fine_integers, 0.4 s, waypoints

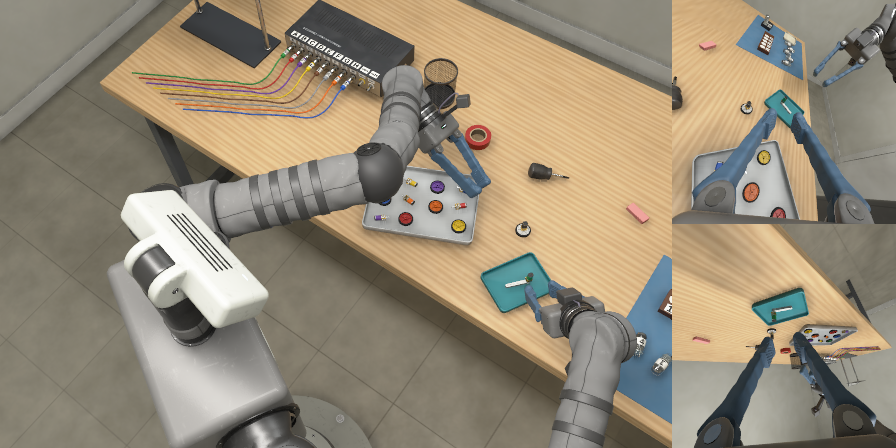R 619 -107 140, 17 66 -74, -97 26 0, 30. L 635 153 157, 23 -86 -46, -84 -41 34, 24. Camera 92 -465 1393, 17 47 -86, 89 -45 -7
61913,-10673,13966,-15149,19748,5956,3021,63491,15274,15708,19513,-9584,8637,2400

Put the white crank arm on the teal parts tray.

done
